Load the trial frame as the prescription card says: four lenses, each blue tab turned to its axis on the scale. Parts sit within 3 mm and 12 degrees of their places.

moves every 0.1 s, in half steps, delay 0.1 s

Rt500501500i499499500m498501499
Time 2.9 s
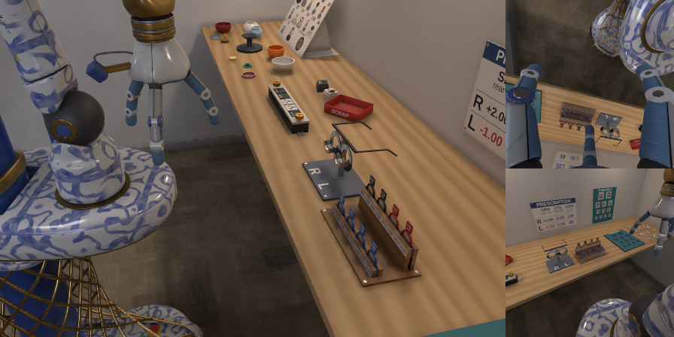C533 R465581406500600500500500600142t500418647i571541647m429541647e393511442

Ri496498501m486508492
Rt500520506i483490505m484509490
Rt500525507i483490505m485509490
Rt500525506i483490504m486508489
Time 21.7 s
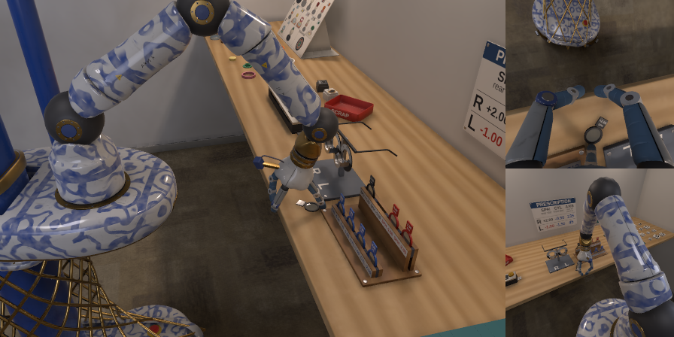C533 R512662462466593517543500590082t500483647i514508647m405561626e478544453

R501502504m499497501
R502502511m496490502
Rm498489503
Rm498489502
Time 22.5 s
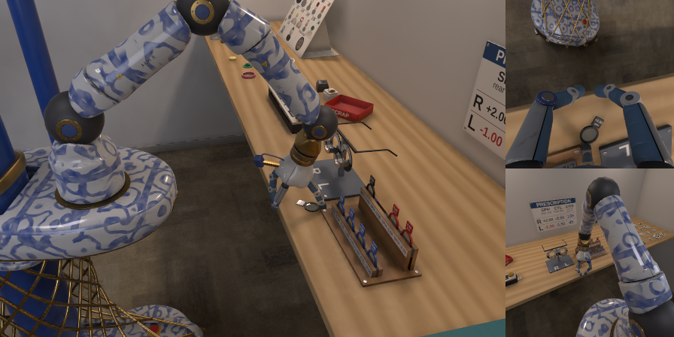C533 R512662464467593517542499591081t500483647i514508647m401551627e477544454

R499482498m504508500
R504464501m502511497
R512446503m500506497
R518438504m499500499
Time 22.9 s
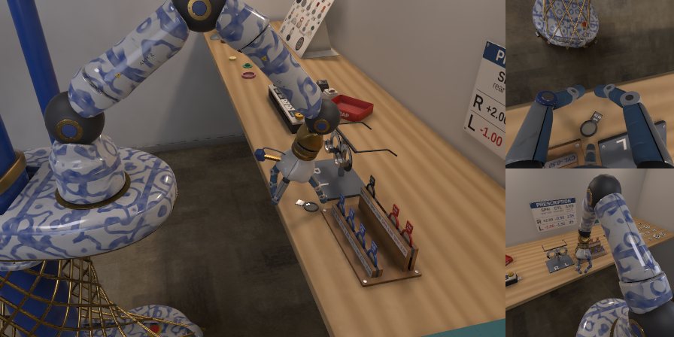C533 R513656464466593516543500590082t500483647i514508647m404559627e476543454

R519440505m498497500
R518454504
R514468503
R508482502
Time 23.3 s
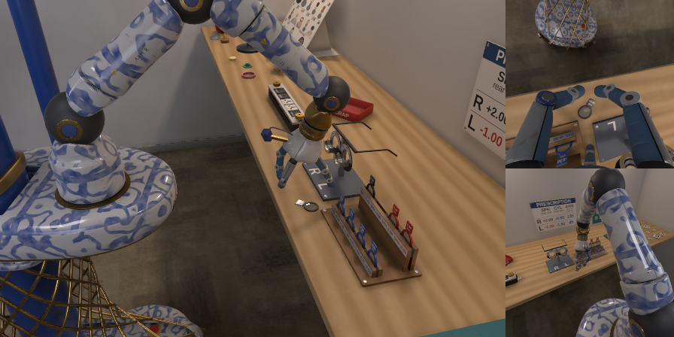C533 R517645465466592516543500590082t500483647i514508647m403557627e473539453

hold
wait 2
Rt500499500i502501500
Rt500487504i511507504m505497505
Rt500468506i530518506m514492513
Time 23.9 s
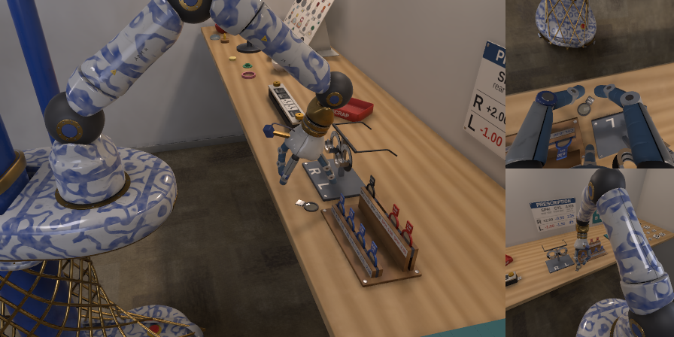C533 R517644465465592516543500590082t500483647i515509647m402557626e473539453

Rt500448502i545526502m522487517
Rt500450496i544525496m521487515
Rt500469494m514491509
Rt500487495i514508495
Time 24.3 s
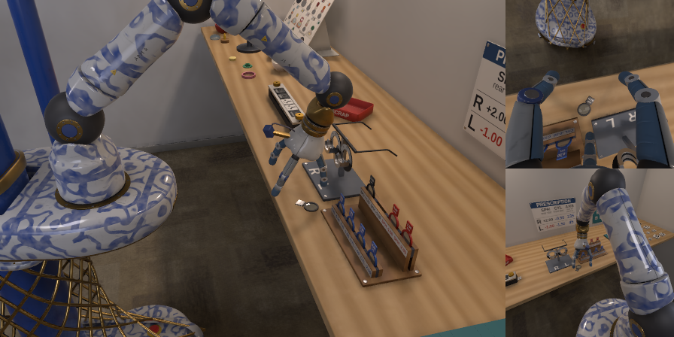C533 R517644465465592516543500590134t500431651i557533652m422545643e473539453

Rt500496498
hold
R502500500500496498500t500508500i497498500m504498500
R509500504503482497500t500513500i492495500m509495500
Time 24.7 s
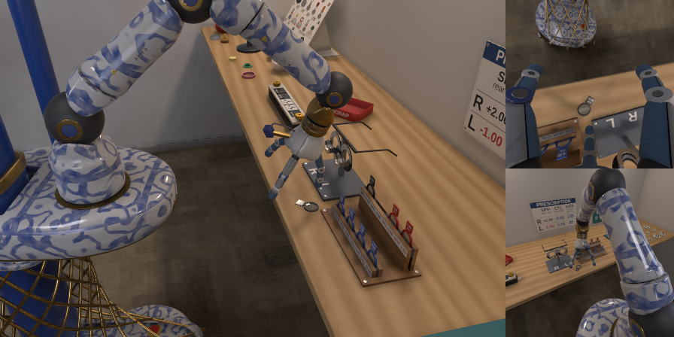C533 R517644465465592516543500590142t500418646i571541647m428541647e473539453

R514498510505470497500t500512500i490494500m510495500
R516498510505464495500t500508499i491495499m509495499
R514498510505462495500t500505500i491495500m509495500
R512500509505462495500t500504500i491495500m509494500
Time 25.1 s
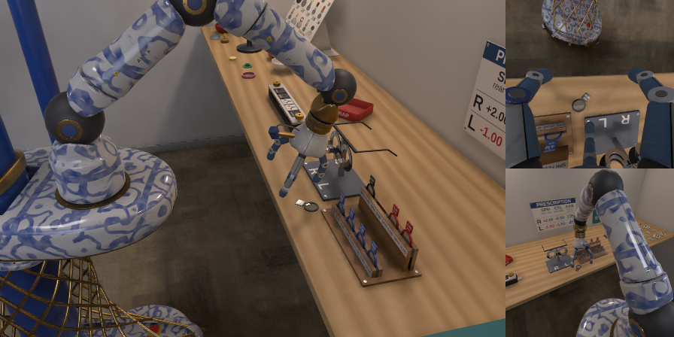C533 R520644466465593513525496597122t500432647i560534647m440535647e474540454

R510500511505462495500t500505500i490494500m510494500
R508498508506462493500t500506500i490494500m510494500
R508498508506464493500t500507500i490494500m510495500
R509498506505464495500t500508500i490494500m510494500
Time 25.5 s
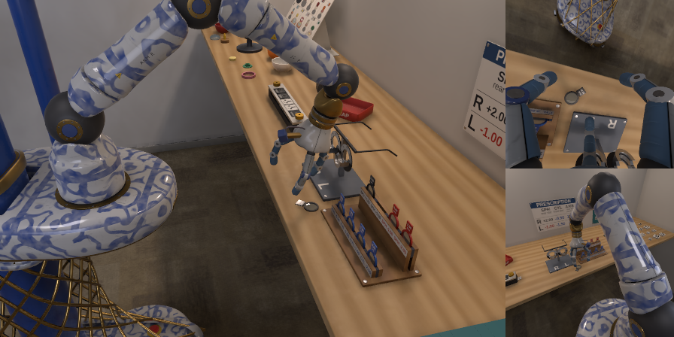C533 R522644468466594507497492600099t500439647i548528647m452528647e475541455

R509500506505462495500t500508500i490494496m510494496
R508500508505462495500t500508500i490494491m510494492
R506500508505464495500t500508500i489494488m511494488e498500508
R505500505505464495500t500510497i490494490m510494490e496498507
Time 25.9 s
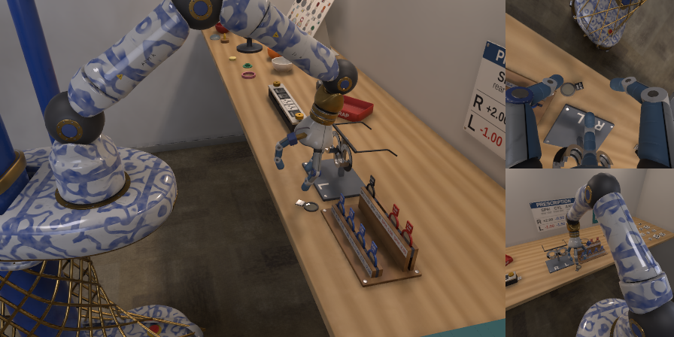C533 R524644469469595501469488594072t500449647i535520643m465520643e476542455

R505500505505462495500t500512492i491495494m509495494
R505502505505462495500t500512489i497499498m503499498
R505502505506462493500t500511489i497498499m503499499
R505502503508462494500t500509494m502499500
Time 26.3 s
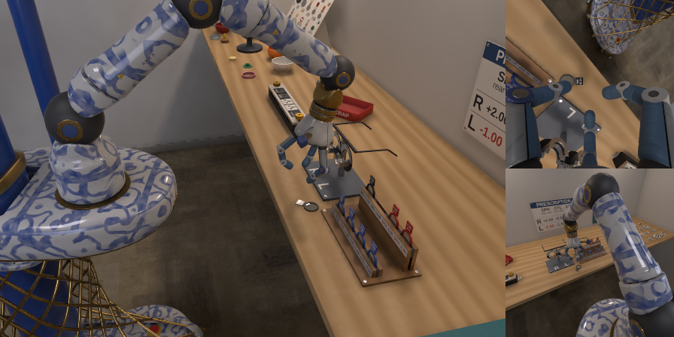C533 R525644471472596497444486582046t500464639i524514633m475514633e475542456

R505502503505462495500t500506498i499499499m501499499
R503504505505464495500t500500503i492496496m508495496
R503506505505464495500t500494502i499500500m501499500
R501506502505462495500t500500498
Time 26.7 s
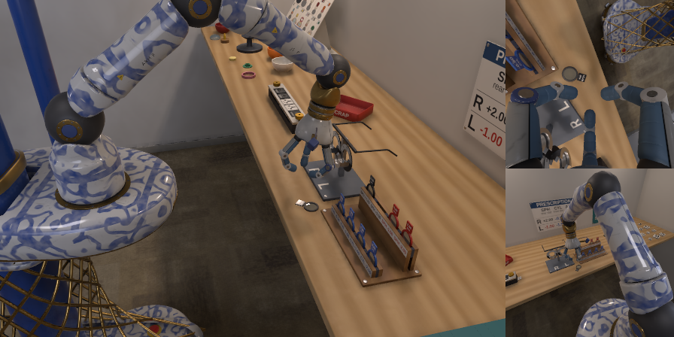C533 R527645472478597495423486562036t500472634i521512631m478513632e474541455

R502508500505462495500t500505497
R502508500506464493500
R500508502508462494500
R498508500505462495500
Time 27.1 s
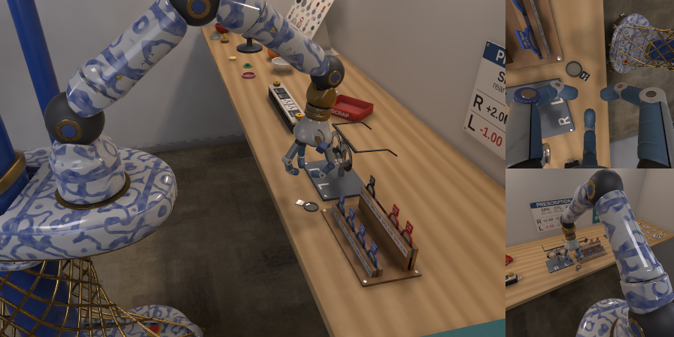C533 R527646472483598493409487538035t500473633i522513632m478513633e474540454

R500508500505464495500
R500510500505464495500
R498510500505462495500
R497510497505462495500
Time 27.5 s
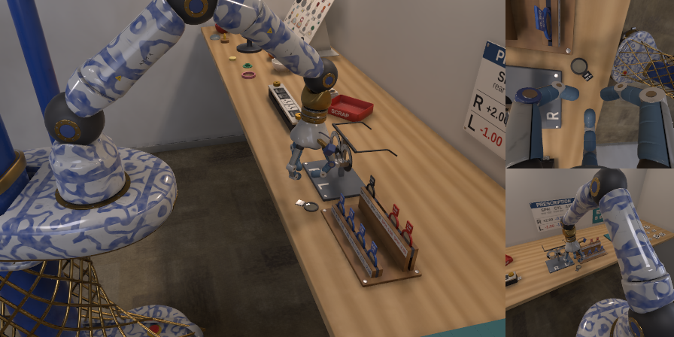C533 R527648472489599494401490511035t500474632i522513632m478513633e473539452

R497510497508462494500
R497512497507462496500
R497514497505462495500e503500472
R497516497505464495500e506504458
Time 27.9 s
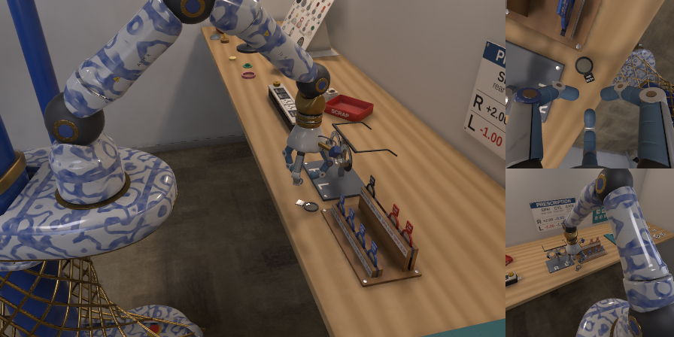C533 R527651472494600496402494482035t500474632i522513632m478513633e472538448

R497518495505464495500e509510453
R497520495505468495500e510514457
R499522498505474495500e511516463
R499528498503486497500e515520473
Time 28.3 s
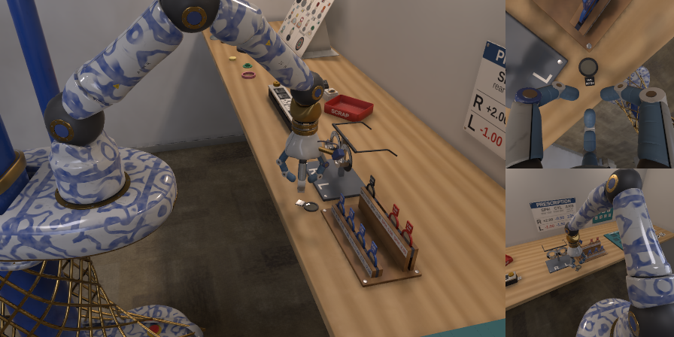C533 R526655471499600498410498457035t500474632i522513632m478513633e474539440

R500526498e515522481
R500516500500500500500
hold
hold
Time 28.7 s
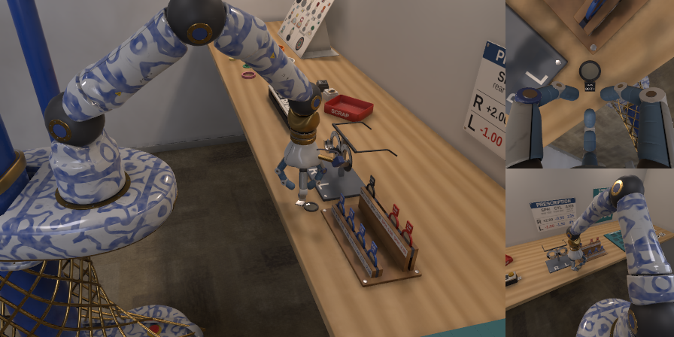C533 R526660471500600500413500451035t500474632i522513632m478513633e476543435

R498510501
R498520501e510514492
R498526501e514522485
R498526501e513520491
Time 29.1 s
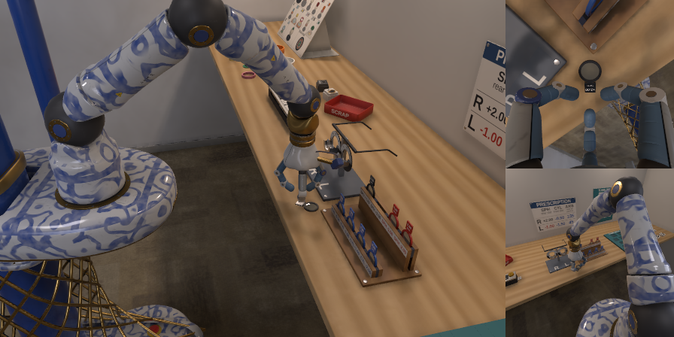C533 R526662471500600500413500451035t500474632i522513632m478513633e477545435

R496524501e510514500
R496520501e507510504
R498512500502498500500e503506503
Re502502500
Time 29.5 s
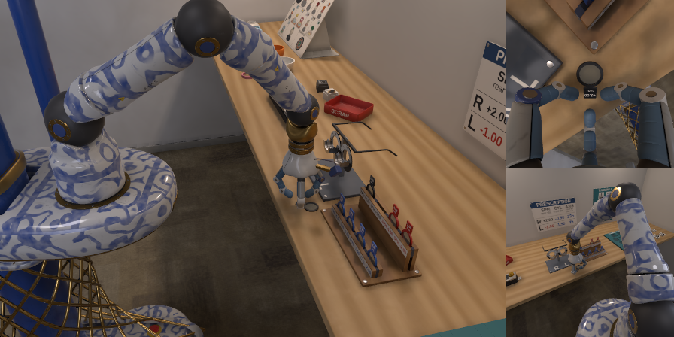C533 R525667471500600500413500451035t500474632i522513632m478513633e480548434

R500498500500500500500
hold
hold
R500500500
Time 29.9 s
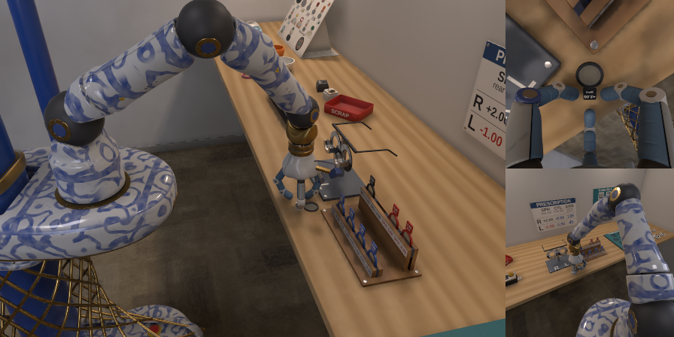C533 R525667471500600500413500451035t500474632i522513632m478513633e480548434

R500502500
R500506500
R500506500
R500506500
R500506500
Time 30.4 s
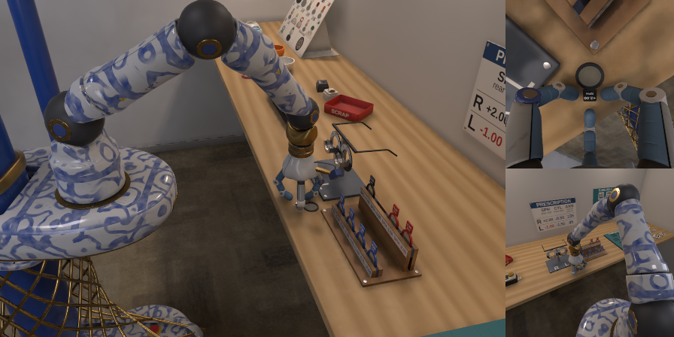C533 R525668471500600500413500451035t500474632i522513632m478513633e480549434

R500506500
R500500500
hold
hold
Rm499500500
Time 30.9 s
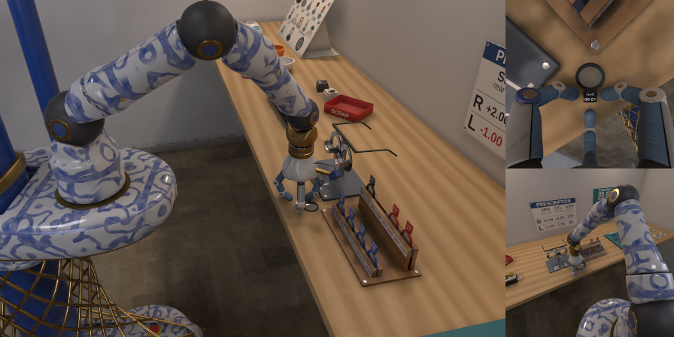C533 R525669472500600500413500451035t500474632i522513632m478513632e481549434

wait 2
Rt500501500i499499500m500500501
Rt500505500i496498500m504498500
hold
Rt500504500i496498500m504498500
Rt500503500i496497500m504498500
Rt500503500i496497500m504498500
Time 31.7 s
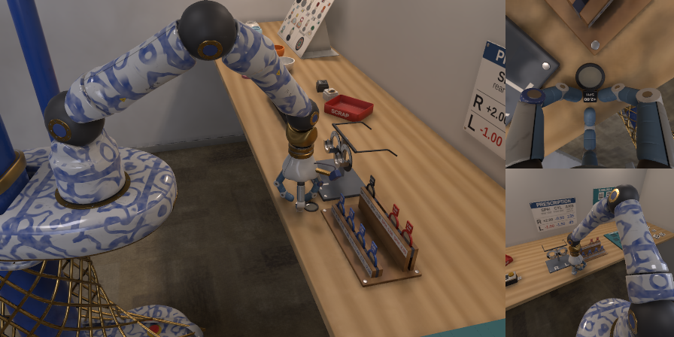C533 R525669472500600500413500451026t500479632i518511632m481511632e481549434

Rt500503500i496497500m504498500
Rt500498500i501500500m504497500
Ri501500499m504497500
Rm504497500
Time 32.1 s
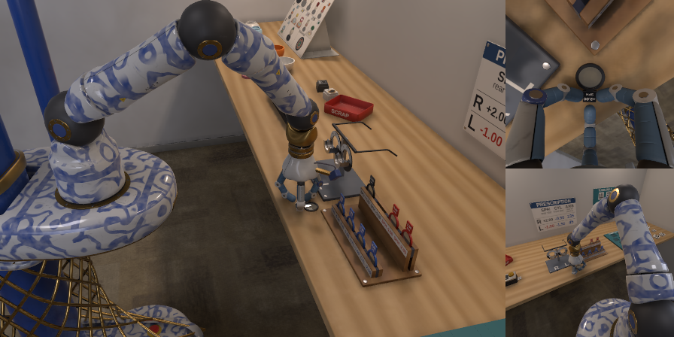C533 R525669472500600500413500451021t500480633i516510633m486508633e481549434

Rm504498500
R500502500m504498500
Rm504498500
Rm504498500
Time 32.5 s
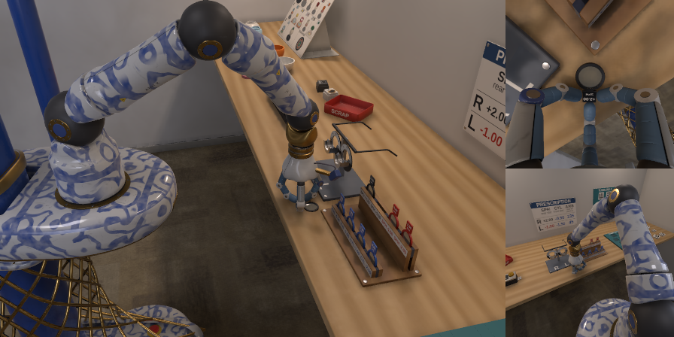C533 R525669472500600500413500451018t500479632i517510632m491505632e481549434

Rm504498500
R500502500t500502500i499499500m501500500
Rt500504499i496498498m503499498
Rt500505498i495497497m503498497
